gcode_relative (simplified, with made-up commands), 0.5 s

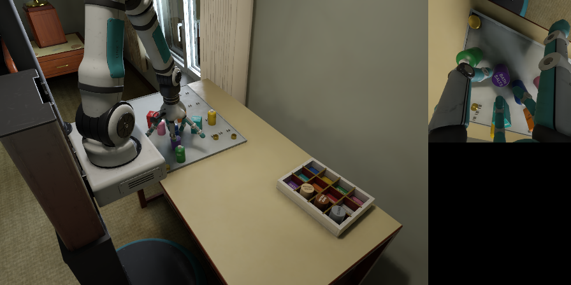R 328 180 91, 0 0 -100, 55 83 0, 54, tips 0 -35 146, 110 -35 132, 21 28 147, -21 28 146, -112 -36 129. Base. Camera -44 -661 799, 43 64 -64, 83 -55 0

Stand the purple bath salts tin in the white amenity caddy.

G91 G1 X0.9 Y1.8 Z-28.4 A0.0 B0.0 C0.0 S22.6
M100 (thumb) 0.0 8.2 -0.9
M100 (index) -0.9 0.2 1.2
M100 (middle) -4.1 -6.0 -0.7
M100 (ring) 4.1 -4.9 -0.8
M100 (little) 0.4 -1.2 0.4
